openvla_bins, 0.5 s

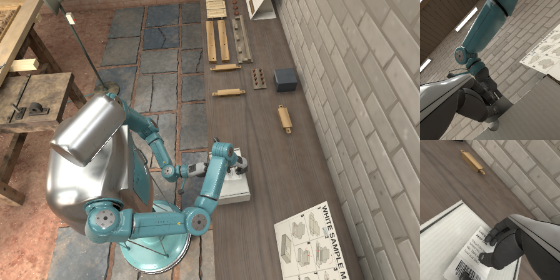R 108 141 1247, -21 56 80, 97 1 25, 25, tips 15 26 124, 21 66 125, 4 68 125. L 38 147 1243, 92 17 36, -40 53 75, 0, tips 15 -41 124, 20 -52 125, 4 -52 125. Base. Camera 2058, -6 -55 -83

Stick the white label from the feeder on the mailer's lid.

128 128 128 128 128 128 77 128 128 128 127 129 129 127 127 129 128 128 128 128 128 128 3 127 137 130 128 122 129 128 122 130 128 128 128
